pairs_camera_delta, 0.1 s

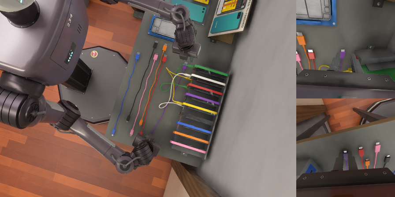R 6 181 1306, 13 -14 98, -90 -44 5, 12. L 176 -180 1299, 18 30 94, 92 28 -26, 28. Base. Camera 1334, 0 -10 -99

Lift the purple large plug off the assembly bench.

R: position x=+0 y=-1 z=+0 rotation rx=+0.0 ry=+0.1 rz=-0.1 grip=+15 | L: position x=+0 y=-1 z=+0 rotation rx=-0.1 ry=+0.0 rz=+0.0 | base forward=+0 left=+0 turn_left=+0.0
